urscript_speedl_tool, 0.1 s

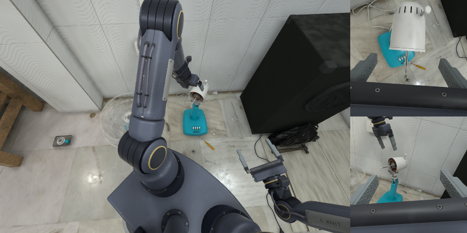R 319 618 194, -26 7 96, 92 -30 27, 110. L 98 695 573, 38 90 22, 85 -25 -46, 110. Camera 1171, 0 88 48, 100 0 0

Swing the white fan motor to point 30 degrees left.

halt
